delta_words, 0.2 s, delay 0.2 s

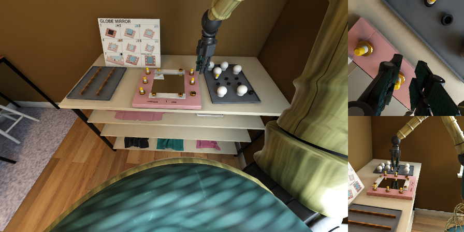R 163 403 659, 0 100 1, 47 1 -88, 24. Base. Head -19 52. Camera 521, 0 79 61, 100 0 0

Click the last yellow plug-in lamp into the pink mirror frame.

R right 59 up 1 away 23 ccw 29 B500500500 E500500
